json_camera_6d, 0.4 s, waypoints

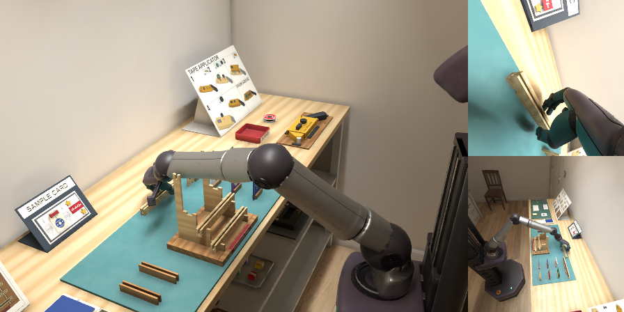R -220 109 1433, 30 46 84, -88 -20 42, 32, tips 15 23 124, 24 70 126, 6 70 125, -10 40 66, -21 39 60. Base. Camera 796, -2 -88 -47
{"arm": {"position": [-0.220, 0.109, 1.433], "rotation": [-0.360, 0.866, -0.346, -0.885, -0.200, 0.421], "gripper": 0.032, "thumb": [0.015, 0.023, 0.124], "index": [0.024, 0.070, 0.126], "middle": [0.006, 0.070, 0.125], "ring": [-0.010, 0.040, 0.066], "little": [-0.021, 0.039, 0.060]}, "base": [0.000, 0.000, 0.000]}

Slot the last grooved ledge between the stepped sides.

{"arm": {"position": [-0.219, 0.110, 1.435], "rotation": [-0.361, 0.866, -0.346, -0.884, -0.200, 0.422], "gripper": 0.023, "thumb": [0.015, 0.027, 0.124], "index": [0.024, 0.065, 0.126], "middle": [0.006, 0.065, 0.125], "ring": [-0.010, 0.040, 0.066], "little": [-0.021, 0.039, 0.060]}, "base": [0.000, 0.000, 0.000]}
